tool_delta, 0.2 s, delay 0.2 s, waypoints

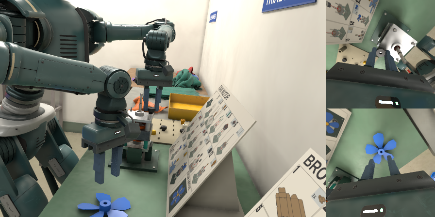R -90 324 579, 1 100 1, -60 1 -80, 36. L -12 247 892, 0 100 -1, -97 0 -25, 25. Base. Camera 421, 3 27 96, 99 -11 0

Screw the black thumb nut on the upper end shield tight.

R499499500500500499500 L500500500500500501512 B500500500
